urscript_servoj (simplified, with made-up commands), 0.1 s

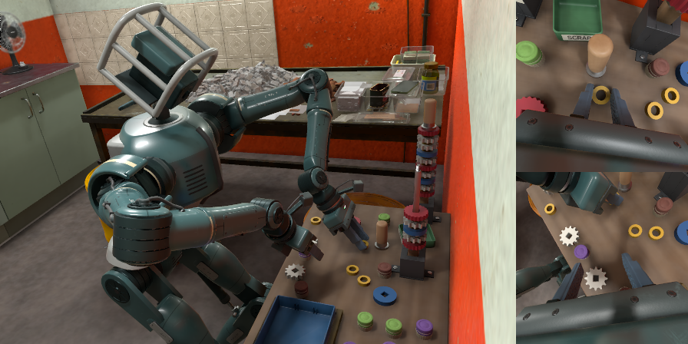R joints 115 44 -126 126 -93 31 14, 399 -60 79, 21 54 -81, 92 -38 -1, 65. L joints 107 20 -128 111 -127 59 108, 509 75 22, 59 0 -80, 0 -100 1, 29. Torso joints 266. Base. Camera 675 -863 741, -38 80 -46, 92 37 -12
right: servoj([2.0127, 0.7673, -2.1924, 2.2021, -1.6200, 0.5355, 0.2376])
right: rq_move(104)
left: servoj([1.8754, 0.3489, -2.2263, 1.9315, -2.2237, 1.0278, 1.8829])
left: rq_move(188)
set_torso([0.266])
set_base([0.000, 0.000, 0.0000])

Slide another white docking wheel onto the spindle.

right: servoj([1.9250, 0.8164, -2.1705, 2.2614, -1.7137, 0.5513, 0.2254])
left: servoj([1.9639, 0.3673, -2.2038, 1.9782, -2.1347, 1.0417, 1.8480])
left: rq_move(202)
set_torso([0.263])
